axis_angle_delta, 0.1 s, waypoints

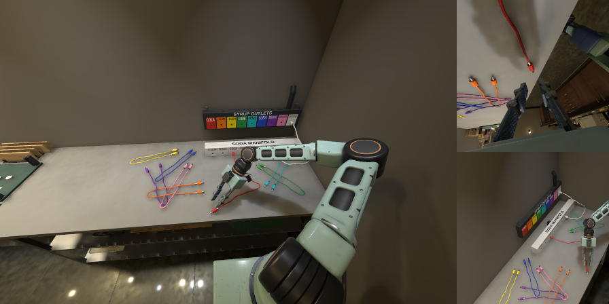R 366 161 90, -28 56 -78, -89 -45 0, 30. Base. Head -4 44. Camera 2 129 756, 72 -5 -69, -7 -100 0

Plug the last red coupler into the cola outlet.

position: -0.8 0.3 -1.2; rotation: 0.12 0.21 0.97 4.6
base: 0.0 0.0 0.0
head: 0.2 0.1
